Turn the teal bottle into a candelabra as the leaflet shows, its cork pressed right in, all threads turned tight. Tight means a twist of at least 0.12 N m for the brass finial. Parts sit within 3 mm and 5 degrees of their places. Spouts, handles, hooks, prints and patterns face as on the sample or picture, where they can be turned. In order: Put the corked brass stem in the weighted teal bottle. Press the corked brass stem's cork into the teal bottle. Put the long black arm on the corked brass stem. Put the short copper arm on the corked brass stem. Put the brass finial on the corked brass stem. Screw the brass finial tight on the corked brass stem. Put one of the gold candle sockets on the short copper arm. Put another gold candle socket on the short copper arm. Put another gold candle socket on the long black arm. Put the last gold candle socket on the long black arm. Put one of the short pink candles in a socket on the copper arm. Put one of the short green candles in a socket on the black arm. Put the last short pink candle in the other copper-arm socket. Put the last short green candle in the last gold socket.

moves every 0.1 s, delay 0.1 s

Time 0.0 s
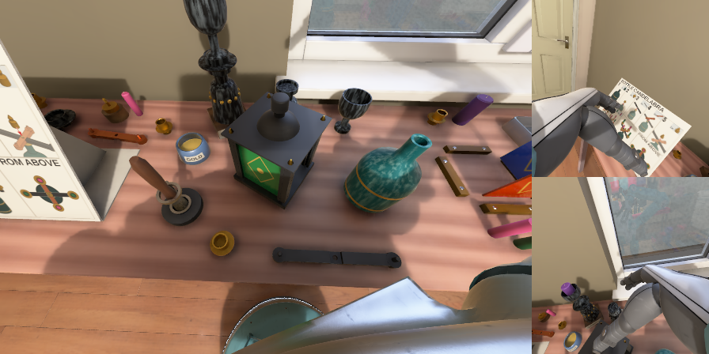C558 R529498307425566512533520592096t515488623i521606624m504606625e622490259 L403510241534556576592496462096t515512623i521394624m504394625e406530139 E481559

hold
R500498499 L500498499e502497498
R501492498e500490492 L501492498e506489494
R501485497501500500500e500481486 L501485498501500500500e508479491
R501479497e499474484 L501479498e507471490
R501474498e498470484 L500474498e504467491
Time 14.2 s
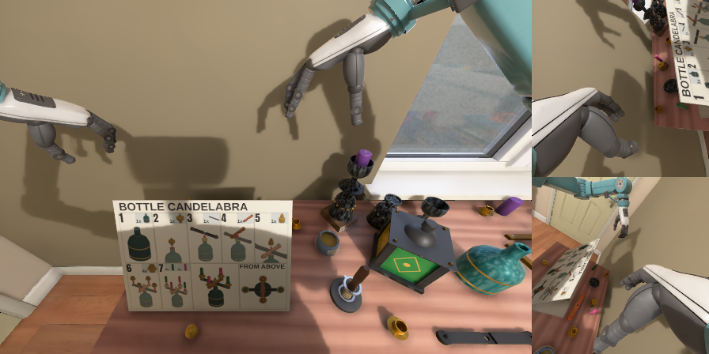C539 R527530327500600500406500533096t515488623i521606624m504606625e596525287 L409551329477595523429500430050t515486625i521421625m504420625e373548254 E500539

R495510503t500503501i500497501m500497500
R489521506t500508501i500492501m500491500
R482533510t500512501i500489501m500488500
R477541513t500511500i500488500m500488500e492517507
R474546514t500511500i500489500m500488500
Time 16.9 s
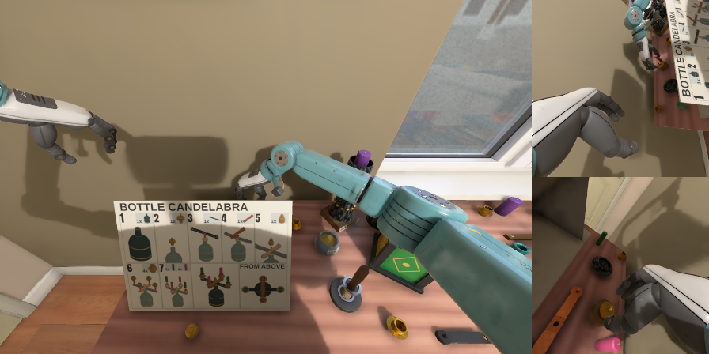C539 R490612348500600500406500534045t515517624i521577626m504577625e567564295 L409551329477595523429500430050t515486625i521421625m504420625e373548254 E500539

R500517500e498505499
R500513500
R501507500
hold
R500500500
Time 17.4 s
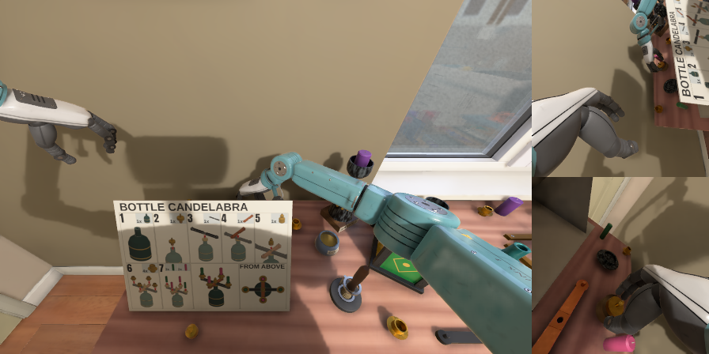C539 R490619349500600500406500534045t515517624i521577626m504577625e566567294 L409551329477595523429500430050t515486625i521421625m504420625e373548254 E500539

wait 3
Rt500506500i500495500m500495500
hold
Ri500494500m500495500
Rt500505500i500494500m500495500
Rt500504500i500494500m500495500
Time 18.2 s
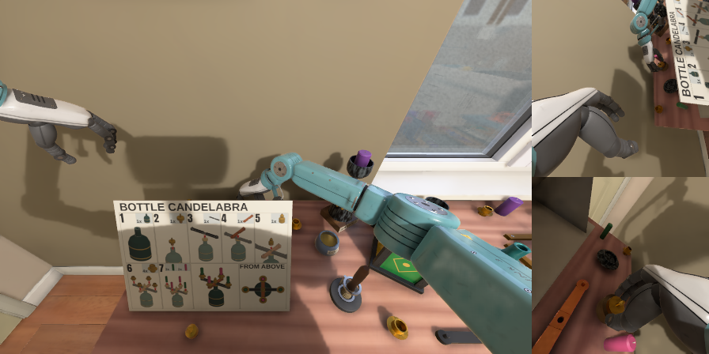C539 R490619349500600500406500534035t515522624i521572626m504572625e566567294 L409551329477595523429500430050t515486625i521421625m504420625e373548254 E500539

Rt500504500i500494500m500495500
Rt500501500i500498500m500500499
Rt501512497i500493498m500498499
Rt502523493i499486495m500494497
Rt503529490i499482494m500491497
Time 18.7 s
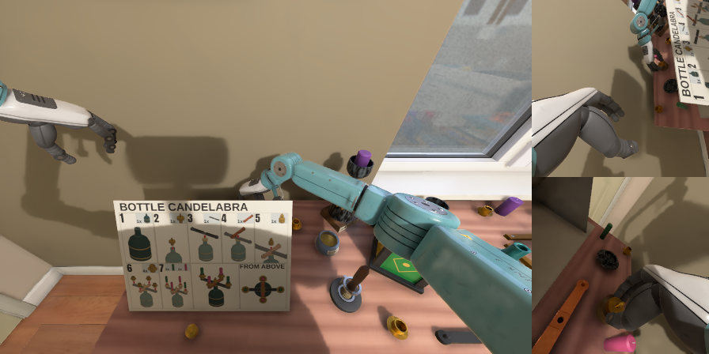C539 R490619349500600500406500534029t515525624i521568626m504569625e566567294 L409551329477595523429500430050t515486625i521421625m504420625e373548254 E500539

R500495500i499482494
R500485500i499481494m501490497
R500475500500502500500
R500469500499506500500
R500462500499510500500
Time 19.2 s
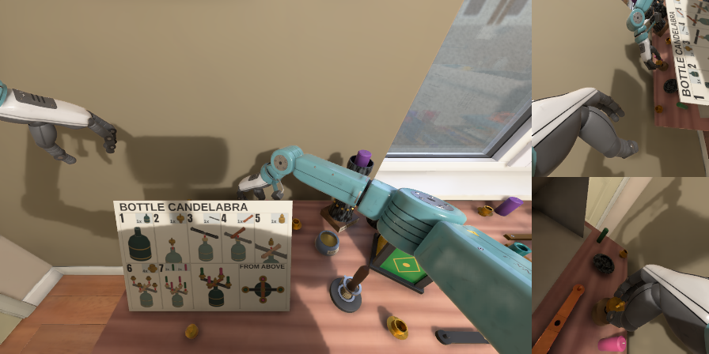C539 R490612349500600500407500536027t515526624i521567625m504569625e567564294 L409551329477595523429500430050t515486625i521421625m504420625e373548254 E500539

R500452501500514500500
R500445500500518500500e508468505
R501442500500519500500e506464505
R504446498500519500500
R510452495500520500500
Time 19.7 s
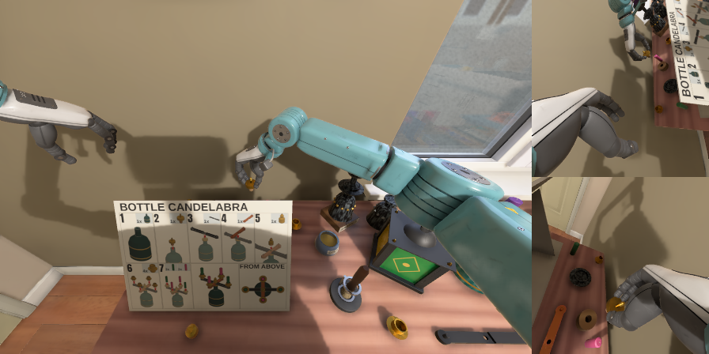C539 R491586349500600500420500560027t515526624i521567625m504569625e571551297 L409551329477595523429500430050t515486625i521421625m504420625e373548254 E500539

R519461490500520500500
R529471485500520500500
R538483480499520500500
R545492476499520500500
R550497474499519500500e544495484
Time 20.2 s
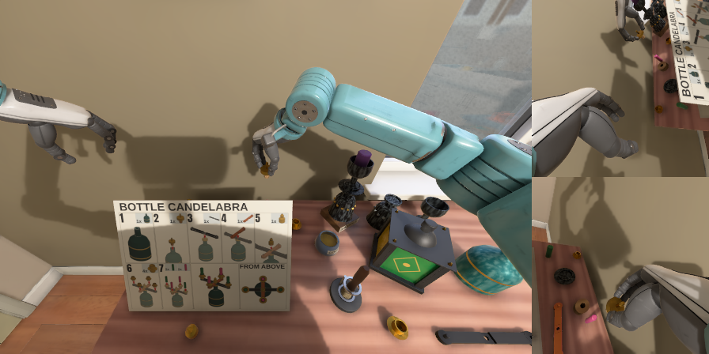C539 R505570341500600500447500585027t515526624i521567625m504569625e582540295 L409551329477595523428500430050t515486625i521421625m504420625e373548254 E500539

R551499474500519500500
R551500473499519499500
R551501473499519499500
R551500473499519500500
R551500473499519500500
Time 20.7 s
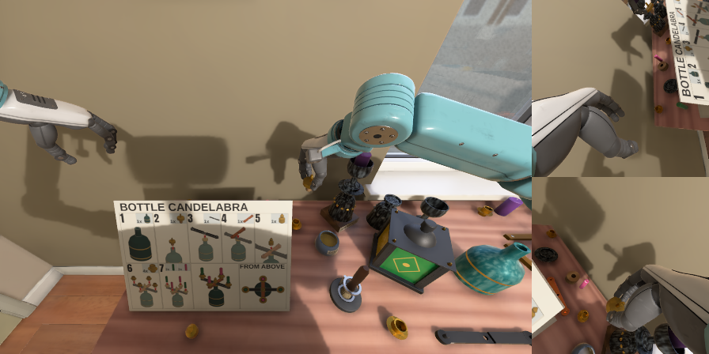C539 R531570328500600501479499598027t515526624i521567625m504569625e604540285 L409551329477595523428500430050t515486625i521421625m504420625e373548254 E500539

R552501473499519499500e535497470
R552501473499518499500e532495467
R551500473498518499500
R551500473498519500500
R552500474499519500500
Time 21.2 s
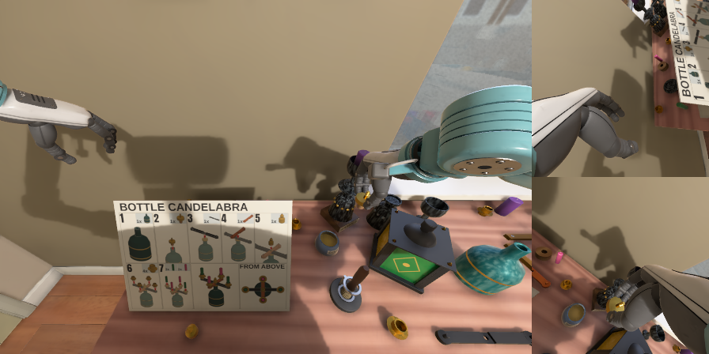C539 R558570313500600500512500599027t515526624i521567625m504569625e622539269 L409551329477595523428500430050t515486625i521421625m504420625e373548254 E500539

R552500475499519500500
R552500476499519499500
R553500479499520499500
R555500483499520499500
R556500486500519500500
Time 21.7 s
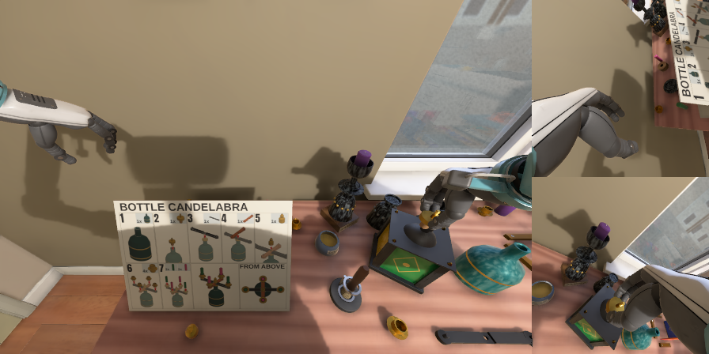C539 R585570301500600500546500589027t515526624i521567625m504569625e634540245 L409551329477595523428500430050t515486625i521421625m504420625e373548254 E500539

R556500490500519500500
R557500493500519499500
R557500496499519499500
R557500499500519499500
R557500501500519500500
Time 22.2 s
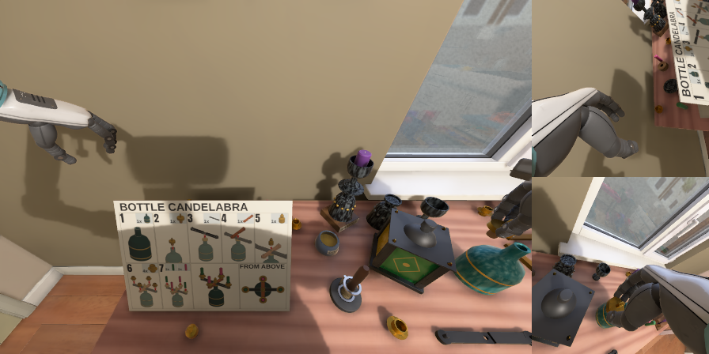C539 R615570297500600499573501568027t515526624i521567625m504569625e638540223 L409551329477595523429500430050t515486625i521421625m504420625e373548254 E500539

R557500502500519500500e501503492
R550506501500519499500
R538517501500518499500
R523524501500515499500
R509524501500509499500
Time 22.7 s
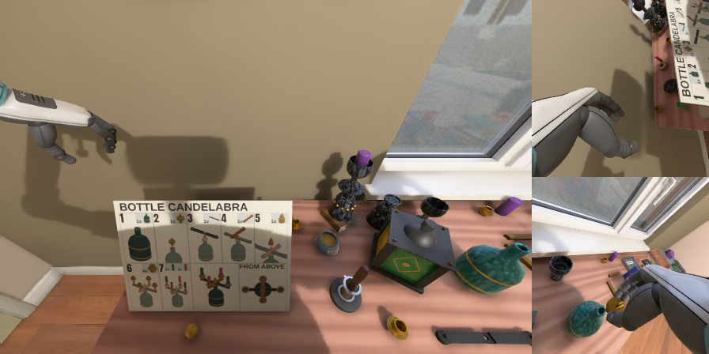C539 R640575298499600499592501540027t515526624i521567625m504569625e638541219 L409551329477595523429500430050t515486625i521421625m504420625e373548254 E500539

R502517500
R499508500
hold
hold
R500499500
hold
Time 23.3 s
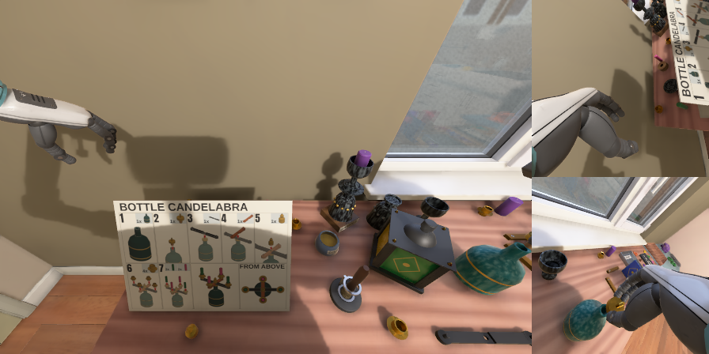C539 R641581298500600499594500535027t515526624i521567625m504569625e638541219 L409551329477595523429500430050t515486625i521421625m504420625e373548254 E500539

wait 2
R500501502500501501500
R499503503499501502500
R499504503499500502500
R500504501
R500506500
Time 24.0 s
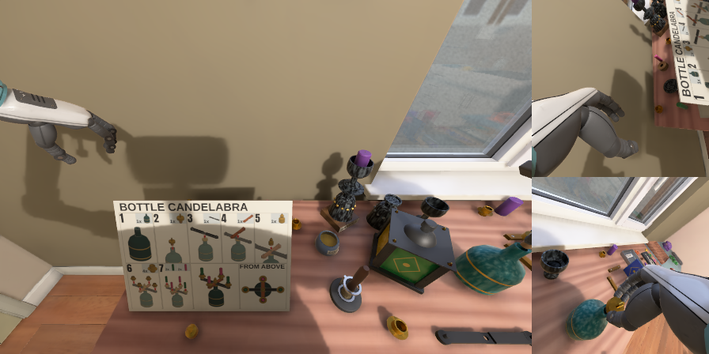C539 R641582299498600498594503535027t515526624i521567625m504569625e638541220 L409551329477595523429500430050t515486625i521421625m504420625e373548254 E500539

R500508500
R500509500
R500509500
R500507500
R500505500
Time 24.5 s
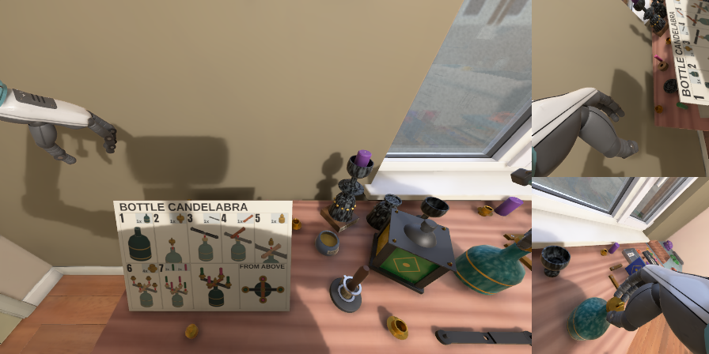C539 R641586299498600498594503535027t515526624i521567625m504569625e638541220 L409551329477595523429500430050t515486625i521421625m504420625e373548254 E500539

hold
hold
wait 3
Rt502514497i500490498m500495499
Rt500499500i500499500m500499500
R500499500i500501500m500501500
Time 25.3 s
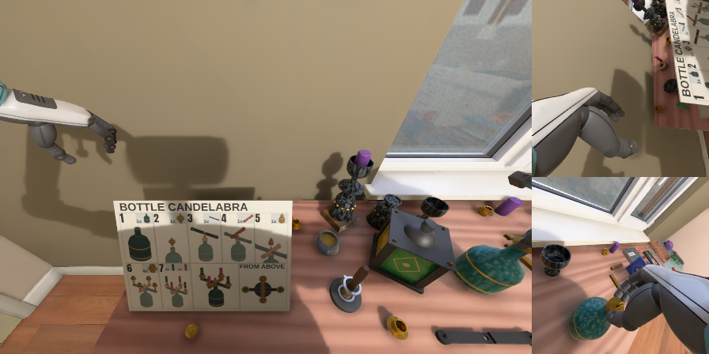C539 R641587299498600498594503535027t515526624i521567625m504569625e638541219 L409551329477595523429500430050t515486625i521421625m504420625e373548254 E500539

R500498500t500499500i499502500m500502500
R500497500t500499500i500502500m500503500
R500496500t500498500i500503500m500503500
R499490500t500494500i500506500m500505500
R499483500t500495500m500503500
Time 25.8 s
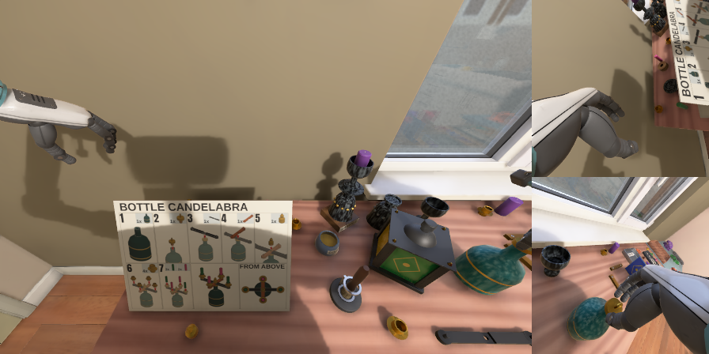C539 R641586299498600499594503535033t515523624i521570626m504572625e638541219 L409551329477595523429500430050t515486625i521421625m504420625e373548254 E500539

R500482500
R500485500
R500492500
R500497500
hold
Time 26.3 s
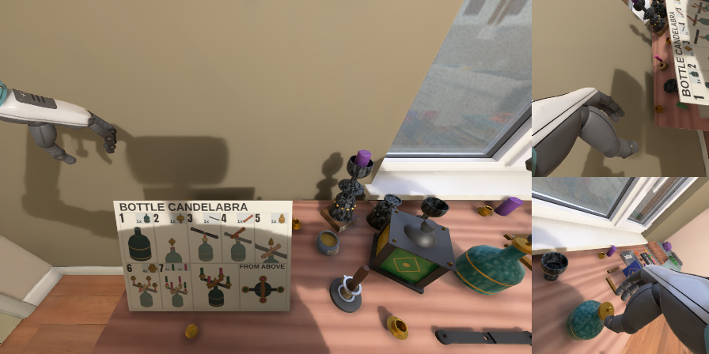C539 R641579299498600499594503535042t514518624i521575626m504575625e638541220 L409551329477595523429500430050t515486625i521421625m504420625e373548254 E500539

hold
Rt505502500i500504500m500501500
Rt530517498i501522498m500513503
Rt549538486i503542491m500535502
Rt549557468i505556478m500558491
Rt522566456i504543477m500560479
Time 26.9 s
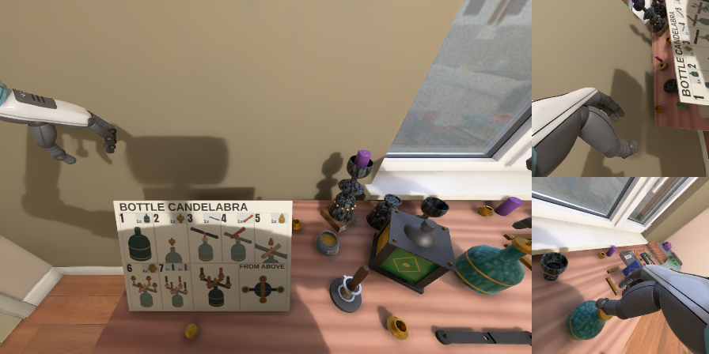C539 R641579299498600499594503535046t553540620i523605622m504597629e638541220 L409551329477595523429500430050t515486625i521421625m504420625e373548254 E500539

Rt494555459i503523484m500539481
Rt483533477i501509492m500517488
Rt488512492i501507493m500508492
Rt493504499m500506493
R500502501501498499500t499500500m500505494
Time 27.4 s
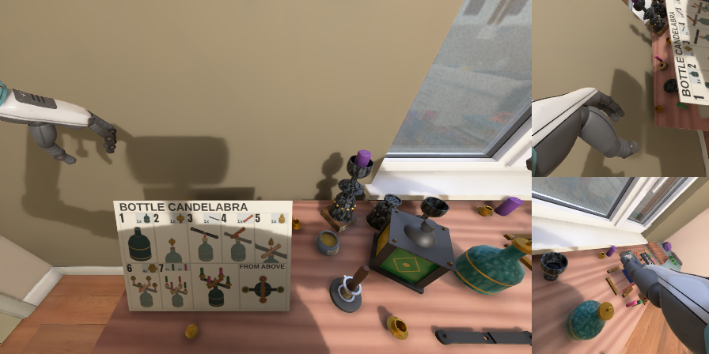C539 R641579299498600499594503535028t558603574i527642599m504649607e638541220 L409551329477595523429500430050t515486625i521421625m504420625e373548254 E500539

R500505502502495497500t498501500
R501509502504492494500t501500500
R502512503506489492500t499501500
R502514504508487491500
R501516504508485490500
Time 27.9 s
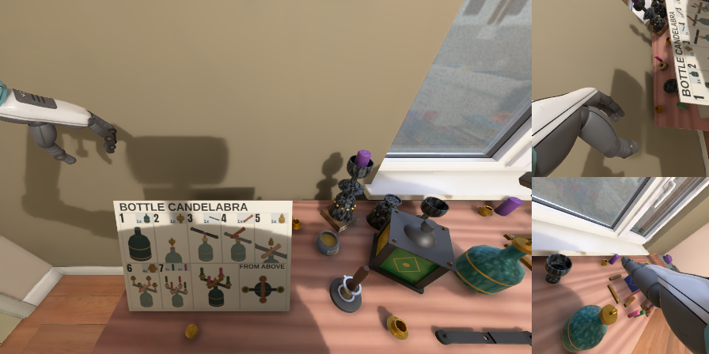C539 R642583300507600505588491547029t556604574i527644597m504653602e638540216 L409551329477595523429500430050t515486625i521421625m504420625e373548254 E500539

R501516504509485490500
R501516504509485490500e497501480
R502516504508486490500
R502516504508486490500
R502517503508486491500
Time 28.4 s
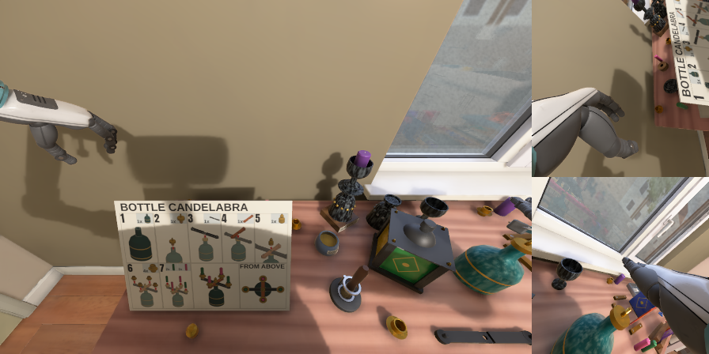C539 R643591303521595524569468565029t555604574i527644597m504653602e636540207 L409551329477595523429500430050t515486625i521421625m504420625e373548254 E500539

R501515503508486491500
R502515502506489493500
R501515501504493495500
R501516501
R500517501
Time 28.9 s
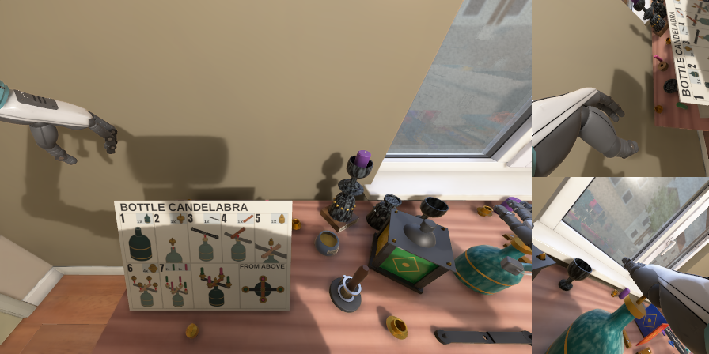C539 R644599305527589538551453572029t555604574i527644597m504653602e636540202 L409551329477595523429500430050t515486625i521421625m504420625e373548254 E500539

R500517501500500500500
R500515500
R500516499
R500520498
R500522498
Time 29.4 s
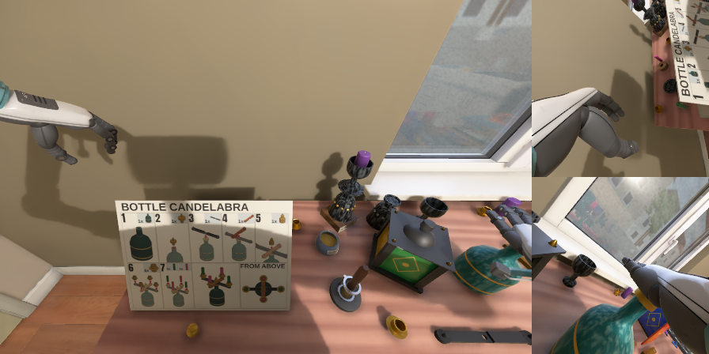C539 R645604306527588538550453572029t555604574i527644597m504653602e637542206 L409552330478595523429500430050t515486625i521421625m504420625e374548254 E500539

hold
hold
hold
R501511499
R501500499
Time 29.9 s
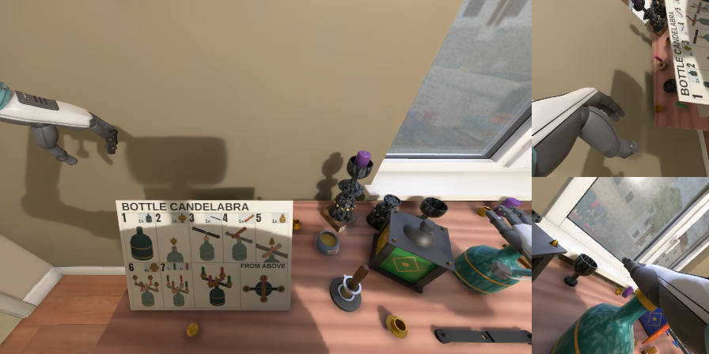C539 R645604306526589537551455573029t555604574i527644597m504653602e637541206 L409552330478595523429500430050t515486625i521421625m504420625e374548254 E500539

R501487499
R500473498502501499500
R499462494496500503500
R498459490490500507500e494487484
R496459489488500509500
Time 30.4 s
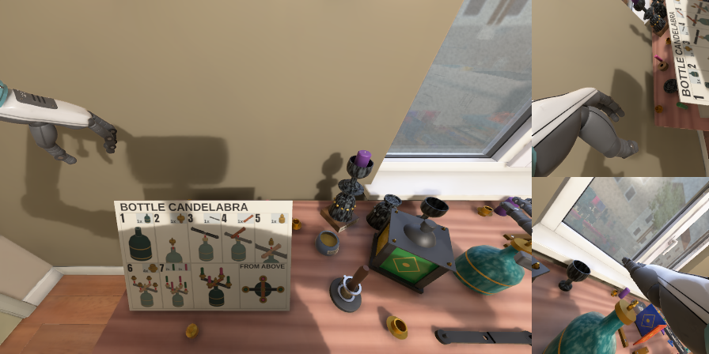C539 R644592303523592532553460575029t555604574i527644597m504653602e635538201 L409551329477595523429500430050t515486625i521421625m504420625e373548254 E500539

R495462489488500509500
R496470491490499507500
R497480493493499505500
R498490497
hold
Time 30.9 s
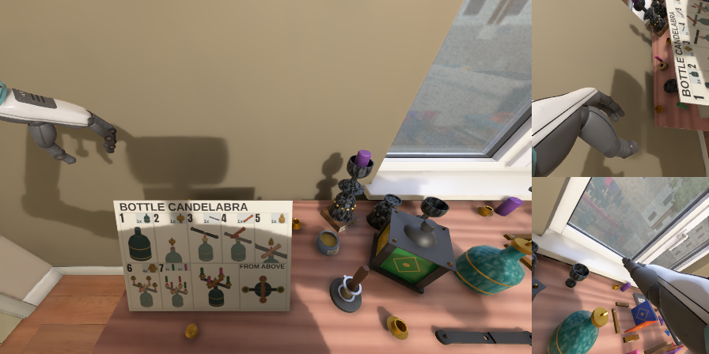C539 R641577298511598516556480581029t555604574i527644597m504653602e633532197 L409551329477595523429500430050t515486625i521421625m504420625e373548254 E500539

R500501500
hold
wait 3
R501500500
hold
hold
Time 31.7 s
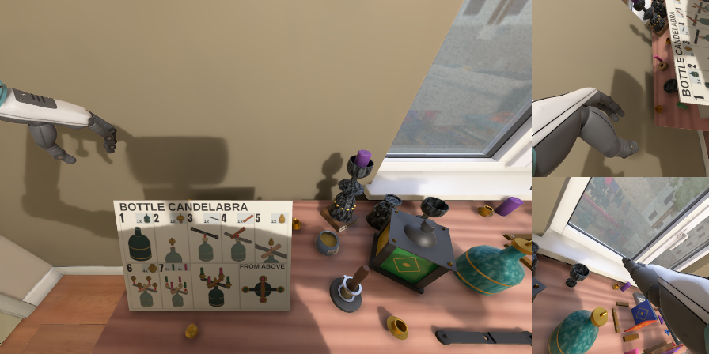C539 R642577298511598516556480581029t555604574i527644597m504653602e633532197 L409551329477595523429500430050t515486625i521421625m504420625e373548254 E500539

R500501500
hold
hold
Rt503498501i500498502
Rt519481511i498490510m500494506
Rt522452530i496477520m500482515
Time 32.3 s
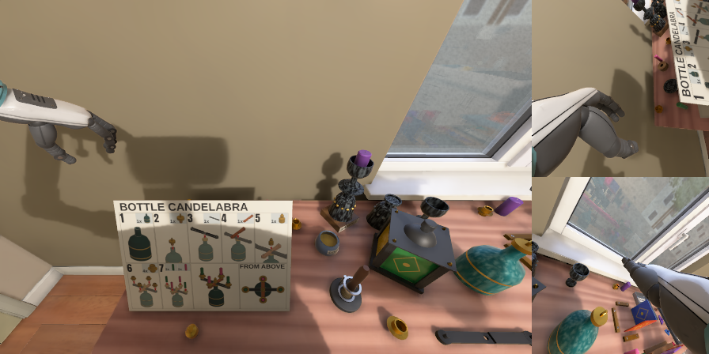C539 R642577298511598516556480580029t557603575i527642598m504653602e633532197 L409551329477595523429500430050t515486625i521421625m504420625e373548254 E500539

Rt501424544i495469523m500468519
Rt458408541i496477515m500467516
Rt445425523i498482509m500470509
Rt456454506m500483504
Rt479478497
